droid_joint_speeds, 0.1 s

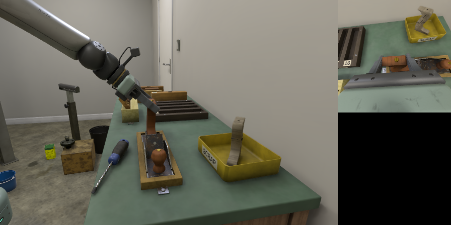R joints -92 23 -61 115 -30 16 67, 525 287 125, 74 1 -67, 0 -100 -1, 62. Torso joints 420. Camera 464 -307 287, 17 94 -30, 98 -18 0

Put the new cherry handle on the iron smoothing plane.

[0.02, 0.00, 0.00, 0.01, 0.00, -0.02, -0.01, 0.53, 0.000]
